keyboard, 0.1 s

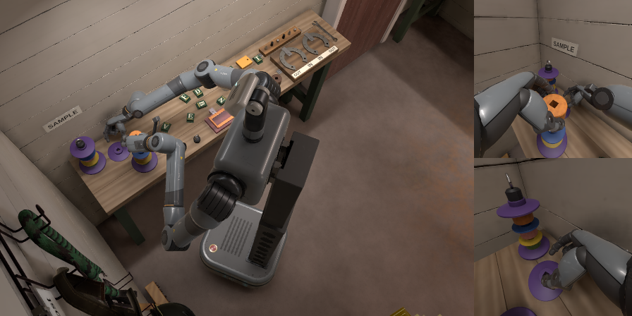R -480 1611 863, -7 77 -63, -97 10 23, 29, tips 17 15 124, 26 78 125, 6 44 75, -13 40 66. L -352 1454 790, -16 79 59, 97 0 26, 48, tips 17 -13 123, 26 -77 125, 6 -79 125, -14 -43 56. Base. Camera 1685, 4 90 44, 100 -4 0

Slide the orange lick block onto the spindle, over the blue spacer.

L> f6 x15
